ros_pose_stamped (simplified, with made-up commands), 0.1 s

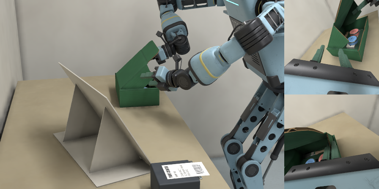R 542 -104 129, 93 -5 -36, -8 -99 -8, 2. L 545 180 132, 63 -75 -22, -64 -34 -69, 46. Base. Camera 789 1881 671, -12 -94 -33, -99 13 -1
right_pose: {position: {x: 0.5422, y: -0.1041, z: 0.1294}, orientation: {x: -0.821, y: 0.054, z: -0.568, w: 0.009}}
right_gripper: {position: 0.0023}
left_pose: {position: {x: 0.5455, y: 0.1798, z: 0.1316}, orientation: {x: 0.530, y: -0.576, z: 0.622, w: 0.028}}
left_gripper: {position: 0.0459}
base: {forward: 0.0000, left: 0.0000, turn_left: 0.000}

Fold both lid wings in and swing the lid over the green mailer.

right_pose: {position: {x: 0.5427, y: -0.1046, z: 0.1297}, orientation: {x: -0.819, y: 0.055, z: -0.571, w: 0.008}}
right_gripper: {position: 0.0000}
left_pose: {position: {x: 0.5641, y: 0.1661, z: 0.1290}, orientation: {x: 0.476, y: -0.662, z: 0.578, w: 0.039}}
base: {forward: -0.0002, left: 0.0000, turn_left: 0.000}
